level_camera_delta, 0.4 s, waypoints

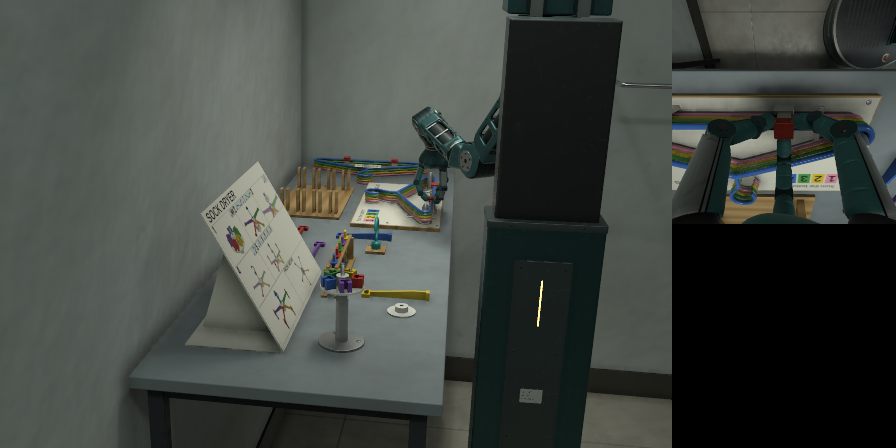R 291 628 2239, -3 100 1, -63 -1 -78, 24, tips 0 -21 152, 18 10 151, -17 10 151. Base. Camera 1528, 0 30 95, 100 -1 0

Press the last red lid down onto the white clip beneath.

R500501500500500500506t500498500i503502500m497502500
